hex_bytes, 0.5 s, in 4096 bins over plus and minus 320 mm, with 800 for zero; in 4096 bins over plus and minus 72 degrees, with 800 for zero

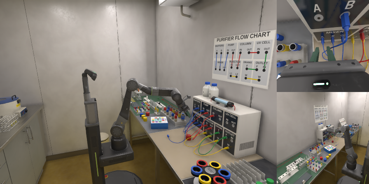R 406 539 1316, 51 85 15, 27 0 -96, 26. Base. Camera 683, -1 23 97, 100 4 0

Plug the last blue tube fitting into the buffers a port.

6E98395E28D27F56B2C43800800800
